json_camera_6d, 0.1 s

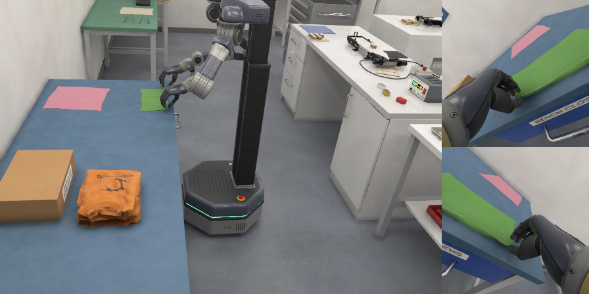R -313 -350 2264, -40 81 43, -91 -27 -33, 12, tips 15 34 124, 21 60 125, 4 60 125, -13 60 122, -28 63 109. L -277 -220 2058, -40 81 43, 91 27 32, 12, tips 15 -33 124, 21 -60 126, 4 -60 125, -12 -60 122, -28 -63 109. Base. Camera 1727, 7 -85 -52
{"right": {"position": [-0.313, -0.350, 2.264], "rotation": [0.146, 0.521, -0.841, -0.906, -0.271, -0.325], "gripper": 0.012, "thumb": [0.015, 0.034, 0.124], "index": [0.021, 0.060, 0.125], "middle": [0.004, 0.060, 0.125], "ring": [-0.013, 0.060, 0.122], "little": [-0.028, 0.063, 0.109]}, "left": {"position": [-0.277, -0.220, 2.058], "rotation": [-0.143, -0.523, 0.841, 0.906, 0.273, 0.324], "gripper": 0.012, "thumb": [0.015, -0.033, 0.124], "index": [0.021, -0.060, 0.126], "middle": [0.004, -0.060, 0.125], "ring": [-0.012, -0.060, 0.122], "little": [-0.028, -0.063, 0.109]}, "base": [0.000, 0.000, 0.000]}

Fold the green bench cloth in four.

{"right": {"position": [-0.308, -0.369, 2.252], "rotation": [0.146, 0.519, -0.842, -0.927, -0.225, -0.299], "gripper": 0.022, "thumb": [0.015, 0.027, 0.124], "index": [0.021, 0.067, 0.125], "middle": [0.004, 0.066, 0.125], "ring": [-0.013, 0.067, 0.122], "little": [-0.028, 0.070, 0.109]}, "left": {"position": [-0.272, -0.240, 2.046], "rotation": [-0.143, -0.521, 0.842, 0.927, 0.227, 0.298], "gripper": 0.022, "thumb": [0.015, -0.026, 0.124], "index": [0.021, -0.066, 0.126], "middle": [0.004, -0.067, 0.125], "ring": [-0.012, -0.067, 0.122], "little": [-0.028, -0.070, 0.109]}, "base": [0.000, 0.000, 0.000]}
